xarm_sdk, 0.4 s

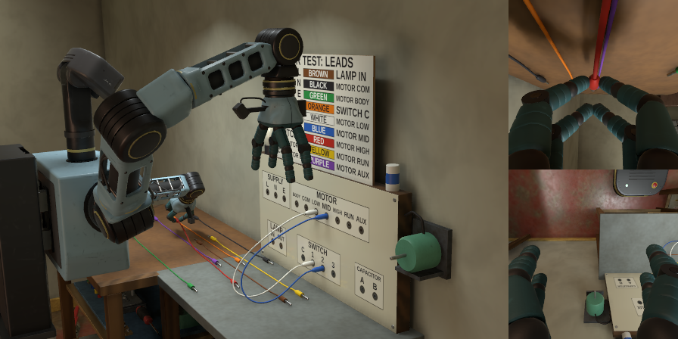R 319 -421 443, 0 0 -100, 0 100 0, 112, tips 19 -66 131, 19 66 131, -19 66 131, -19 -66 131. L 518 672 66, 1 77 -64, -100 1 0, 8, tips 18 13 130, 19 -11 130, -19 -7 130, -19 6 130. Base. Camera -278 -1462 691, 45 87 -20, 88 -47 -3
right.set_servo_cartesian([319.1, -421.3, 443.0, 179.8, -0.1, 180.0])
right.set_gripper_position(850)
right.move_thumb(18.6, -65.9, 131.1)
right.move_index(18.6, 65.7, 131.2)
right.move_middle(-18.6, 65.7, 131.2)
right.move_ring(-18.6, -65.7, 131.2)
left.set_servo_cartesian([517.8, 671.9, 66.3, -179.9, 50.1, -90.3])
left.set_gripper_position(65)
left.move_thumb(18.0, 13.3, 130.1)
left.move_index(18.6, -11.4, 129.9)
left.move_middle(-18.6, -6.5, 130.1)
left.move_ring(-18.6, 6.1, 130.2)
base.move(0.0, 0.0, 0.0)

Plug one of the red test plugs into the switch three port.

right.set_servo_cartesian([320.3, -417.9, 443.8, 179.9, -0.1, 180.0])
left.set_servo_cartesian([518.8, 674.2, 63.9, -179.9, 50.0, -90.3])
left.set_gripper_position(0)
left.move_thumb(17.9, 10.8, 129.2)
left.move_index(20.6, -6.8, 128.1)
left.move_middle(-18.6, -1.9, 128.0)
left.move_ring(-18.6, 1.4, 128.0)
base.move(0.1, 0.3, 0.0)
